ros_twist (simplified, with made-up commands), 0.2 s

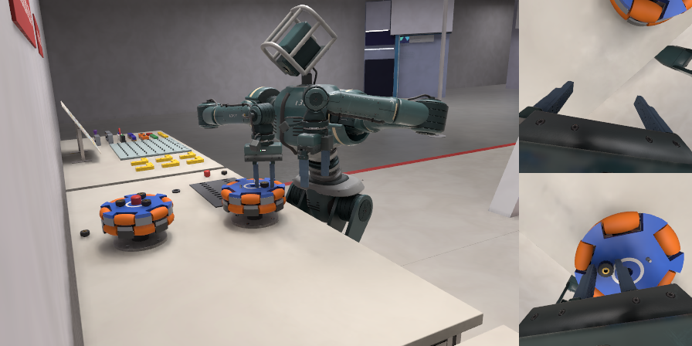R 372 144 120, 0 0 -100, 73 -68 0, 34. L 361 339 173, 0 -1 -100, -96 -27 0, 110. Base. Camera 1181 1083 480, -62 -74 -26, -76 65 -4

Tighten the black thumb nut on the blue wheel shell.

right_twist: {linear: {x: 0.000, y: 0.000, z: 0.000}, angular: {x: 0.00, y: 0.00, z: 0.02}}
right_gripper: {position: 0.000}
left_twist: {linear: {x: 0.000, y: 0.000, z: 0.000}, angular: {x: 0.00, y: 0.00, z: 0.00}}
left_gripper: {position: 0.110}
cmd_vel: {linear: {x: 0.000, y: 0.000}, angular: {z: 0.00}}
